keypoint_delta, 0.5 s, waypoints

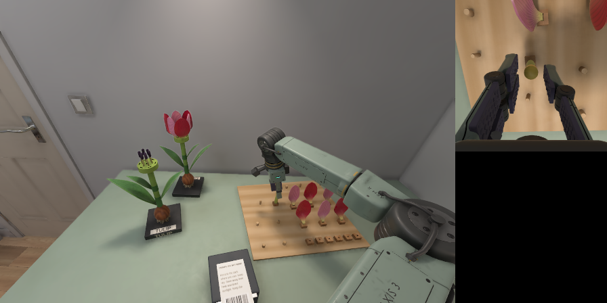R 202 493 504, 25 97 8, 2 8 -100, 30. Base. Head 14 31. Camera 591, 0 52 85, 100 0 0

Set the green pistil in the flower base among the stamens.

R502505500500501479499498521 B500500500 E499500
